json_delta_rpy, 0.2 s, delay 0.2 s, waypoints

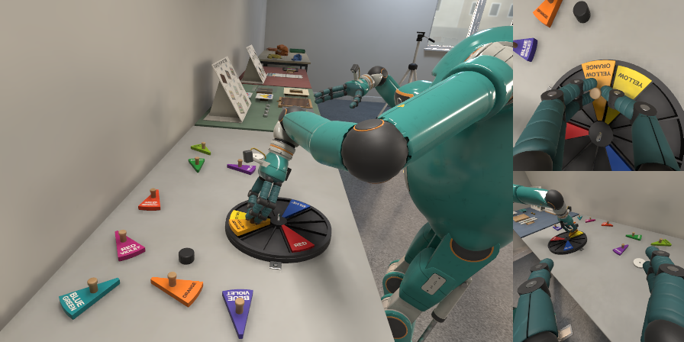R 393 -91 228, 35 88 -30, 92 -38 -4, 126, tips 0 -75 146, 12 74 147, -12 74 147. L 398 434 53, 13 51 -85, 74 -62 -25, 5, tips 0 11 145, 12 -10 146, -12 -12 147. Base. Camera 81 1021 460, 43 -81 -41, -87 -49 5

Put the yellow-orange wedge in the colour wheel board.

{"right": {"position": {"x": 0.0, "y": 0.0, "z": 0.1}}, "left": {"position": {"x": -2.1, "y": -1.9, "z": -7.0}, "rotation": {"roll": -2.0, "pitch": 1.7, "yaw": -0.1}, "grip": 0.00, "thumb": {"thumb_x": 0.0, "thumb_y": -3.4, "thumb_z": -1.1}, "index": {"index_x": 0.0, "index_y": 1.2, "index_z": -0.7}, "middle": {"middle_x": 0.0, "middle_y": 4.8, "middle_z": -1.9}}}
